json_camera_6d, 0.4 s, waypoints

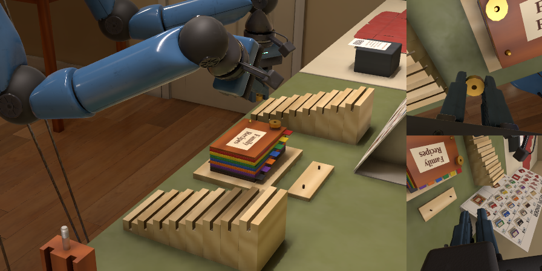R 104 -94 1115, 46 22 86, 31 -95 7, 10. L 125 -94 1412, 1 90 44, -89 21 -41, 23. Base. Camera 1476, -1 -90 -44
{"right": {"position": [0.104, -0.094, 1.115], "rotation": [-0.832, -0.234, 0.503, 0.310, -0.948, 0.071], "gripper": 0.010}, "left": {"position": [0.125, -0.094, 1.412], "rotation": [0.456, 0.389, -0.801, -0.890, 0.207, -0.406], "gripper": 0.023}, "base": [0.000, 0.000, 0.000]}

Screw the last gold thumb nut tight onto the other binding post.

{"right": {"position": [0.104, -0.093, 1.116], "rotation": [-0.832, -0.234, 0.504, 0.310, -0.948, 0.071], "gripper": 0.010}, "left": {"position": [0.106, -0.082, 1.361], "rotation": [0.865, 0.212, -0.455, -0.502, 0.381, -0.777], "gripper": 0.015}, "base": [0.000, 0.000, 0.001]}
